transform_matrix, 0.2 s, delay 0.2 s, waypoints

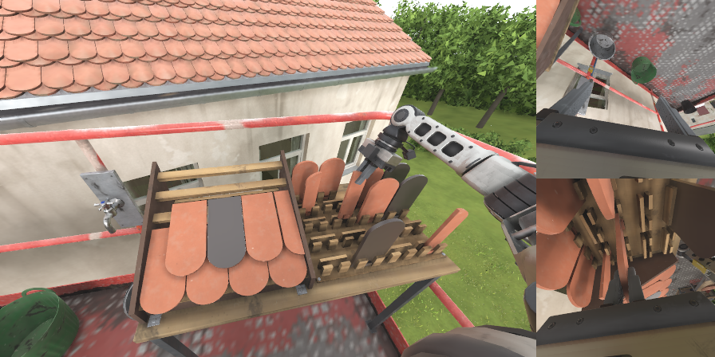R 452 -467 237, 7 39 -92, -98 18 0, 10. L 365 425 402, 29 25 -93, -36 92 14, 110. Base. Head -21 37. Camera 121 -31 592, 74 -28 -61, -35 -94 0
right matrix: -0.164 -0.984 0.067 0.452 -0.902 0.177 0.395 -0.467 -0.400 0.004 -0.916 0.237; gripper: 0.010
left matrix: -0.889 -0.356 0.288 0.365 -0.290 0.925 0.246 0.425 -0.354 0.135 -0.925 0.402; gripper: 0.110
base: 0.000 0.000 0.000
head: -0.359 0.651

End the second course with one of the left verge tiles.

right matrix: -0.154 -0.985 0.076 0.446 -0.900 0.171 0.400 -0.418 -0.407 -0.007 -0.913 0.312; gripper: 0.000
left matrix: -0.889 -0.355 0.289 0.365 -0.290 0.925 0.246 0.424 -0.354 0.135 -0.925 0.402
base: 0.001 0.000 0.000
